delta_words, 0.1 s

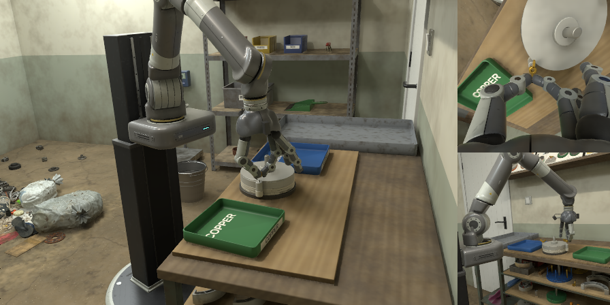R 69 416 1022, 7 100 2, 94 -7 34, 0, tips 0 -15 173, 30 96 176, 0 6 174, -30 96 176. Base. Camera 523, -2 33 94, 100 5 0

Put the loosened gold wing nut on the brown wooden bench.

R right 30 up 7 near 3t500523488i500498501m500465477r500498501 B500500500
